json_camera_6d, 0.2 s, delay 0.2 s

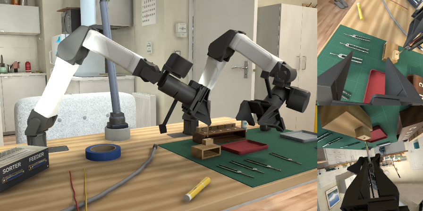R 154 53 991, 84 45 29, -24 -16 96, 15. L 277 41 948, -63 64 -44, -65 -13 75, 75. Camera 1083, -1 -99 -14
{"right": {"position": [0.154, 0.053, 0.991], "rotation": [-0.481, 0.876, 0.029, -0.241, -0.164, 0.957], "gripper": 0.015}, "left": {"position": [0.277, 0.041, 0.948], "rotation": [-0.419, -0.758, -0.500, -0.649, -0.135, 0.749], "gripper": 0.075}}

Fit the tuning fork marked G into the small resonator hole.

{"right": {"position": [0.154, 0.056, 0.990], "rotation": [-0.467, 0.884, 0.031, -0.246, -0.164, 0.955], "gripper": 0.005}, "left": {"position": [0.277, 0.041, 0.948], "rotation": [-0.419, -0.758, -0.499, -0.649, -0.134, 0.749], "gripper": 0.075}}
